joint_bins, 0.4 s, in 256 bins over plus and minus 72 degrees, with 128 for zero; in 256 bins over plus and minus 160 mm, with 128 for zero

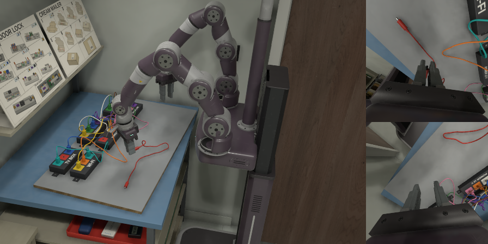R joints -2 7 5 129 3 41 37, 336 -169 203, -4 4 -100, 61 79 1, 36. L joints 4 27 12 110 10 39 -149, 402 191 119, -12 -12 -99, 69 -73 0, 12. Torso joints 746. Base. Camera -17 1504 1074, 13 -85 -51, -98 -19 6

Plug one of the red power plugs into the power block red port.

123 134 128 122 146 135 145 97 122 124 130 134 145 128 145 22 128 128 128 128
